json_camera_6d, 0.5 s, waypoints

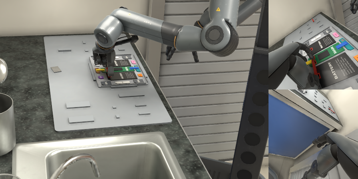R 205 -134 1900, -5 88 48, -99 -12 11, 96, tips 17 -13 122, 29 106 123, 6 107 125, -18 107 121. L -95 -65 1587, 3 87 49, 33 46 -83, 29, tips 17 -15 109, 27 -77 109, 6 -44 64, -14 -42 56. Camera 1546, 5 -88 -48
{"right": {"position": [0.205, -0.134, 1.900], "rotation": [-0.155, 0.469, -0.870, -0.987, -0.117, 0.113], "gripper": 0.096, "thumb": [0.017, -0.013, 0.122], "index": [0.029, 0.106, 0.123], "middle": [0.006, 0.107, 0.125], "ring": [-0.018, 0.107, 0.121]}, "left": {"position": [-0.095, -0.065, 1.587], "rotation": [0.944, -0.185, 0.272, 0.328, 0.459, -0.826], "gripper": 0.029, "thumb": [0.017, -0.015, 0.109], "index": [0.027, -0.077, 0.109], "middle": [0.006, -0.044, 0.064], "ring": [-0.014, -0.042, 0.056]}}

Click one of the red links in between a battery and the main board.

{"right": {"position": [0.205, -0.134, 1.900], "rotation": [-0.155, 0.469, -0.870, -0.987, -0.117, 0.113], "gripper": 0.096, "thumb": [0.017, -0.013, 0.122], "index": [0.029, 0.106, 0.124], "middle": [0.006, 0.107, 0.125], "ring": [-0.018, 0.107, 0.121]}, "left": {"position": [-0.094, -0.061, 1.589], "rotation": [0.942, -0.216, 0.258, 0.331, 0.452, -0.829], "gripper": 0.014, "thumb": [0.018, -0.019, 0.108], "index": [0.027, -0.072, 0.107], "middle": [0.006, -0.044, 0.063], "ring": [-0.013, -0.043, 0.056]}}
